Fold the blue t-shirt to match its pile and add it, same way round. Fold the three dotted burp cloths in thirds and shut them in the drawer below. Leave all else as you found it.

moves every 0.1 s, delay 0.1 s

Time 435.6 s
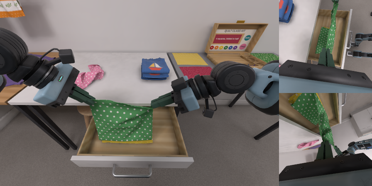C542 R510570312420559510477487403002e621542269 L461565313550585519498524403002e372551267 E500542

R500515516495504498500 L499515517499500501500
R500517515495504498500 L500516517499499501500
R501517516495504498500 L500517516499499501500
R501516516495504499500 L499517516499500501500
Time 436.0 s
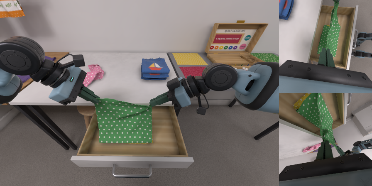C542 R510577319423562510472480406002e618544272 L461572321548585518498522402002e375554270 E500542

R500516516495504499500 L499516516499500501500
R500516516495504498500 L500515517499499502500
R501515516495504497500 L500515517499499502500
R501514516494505497500 L499515517499500502500
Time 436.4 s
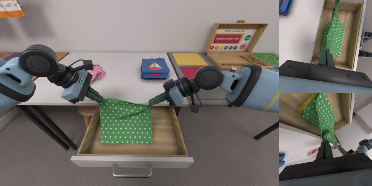C542 R510584326425565510466473410002e614547276 L461579328547587517498520402002e378557273 E500542

R501514516494505498500 L499515517499500501500
R500514516494505498500e491500507 L499514517498500501500
R501513516494505497500 L500513517498499502500e509500508
R501511516494504497500 L499511517499499502500
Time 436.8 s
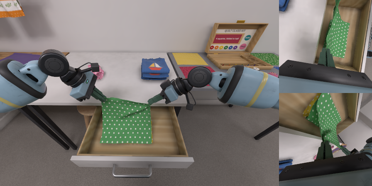C542 R510590333428569509458466416002e610547279 L461586336545588515498517402002e382558276 E500542

R501511515494504497500 L499511516499500502500
R500511514495505497500 L499512515498500502500
R501510513495504497500 L499510514499499502500
R501508511496503497500 L499507512499499502500
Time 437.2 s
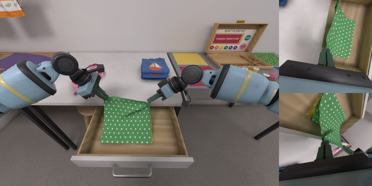C542 R510595339431572507452461422002e604548282 L461591342542590513498516401002e387559279 E500542

R500506509496503497500 L499506509
R501503506 L499503506499500501500
R501502503499501499500 L499502504
hold
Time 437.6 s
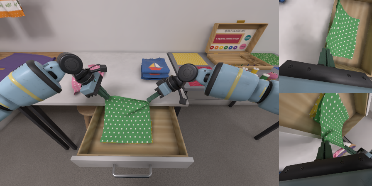C542 R510596342433574506448459424002e602549284 L461593346541590512498514401002e389559281 E500542

hold
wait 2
R501502500 L500502499
R501504500 L500504498
R501506498 L499507496
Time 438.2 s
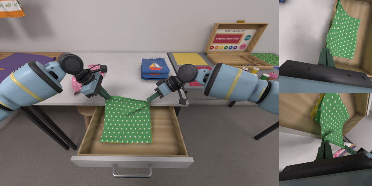C542 R510597342433574506448459425002e601549284 L461593345541590512498514401002e389560281 E500542

R501508496501500500500 L500508494
R501507493501499499500 L500507490500500501500
R501505490501498499500 L500504486501500501500
R501503487501498500500 L500502482502500501500
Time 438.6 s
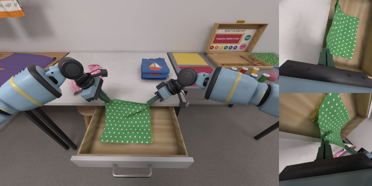C542 R510600340433574506449461424002e602550283 L461596342541591513498515401002e388561279 E500542

R500502485501497500500 L499502480502500501500
R500503486 L499503481502500501500
R500506488500498500500 L499506484502499501500
R501510489 L500509485502499501500
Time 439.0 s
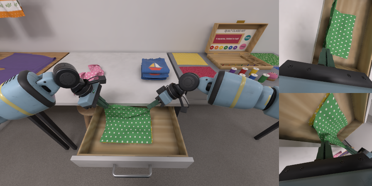C542 R510602334433574505452462421002e605551282 L461598334539590516498518402002e383562275 E500542

R501511489500499499500e505500497 L500512486502500501500
R501512489500499499500e503500498 L499514486502500501500e491502491
R500513489500498500500e504503497 L499515486502500501500
R500513489e504503497 L499515486502500501500
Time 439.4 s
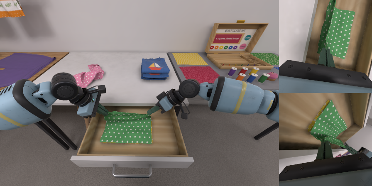C542 R510607329433574504454462420002e608552280 L461604327538590520499522403002e378564270 E500542

R500512489500499500500e503502498 L499515486502500501500
R501511488500499499500e503499498 L499512486502500500500
R501510487500499499500e503497498 L499512485502500500500
R501509487501499500500e502495499 L499512485503500501500
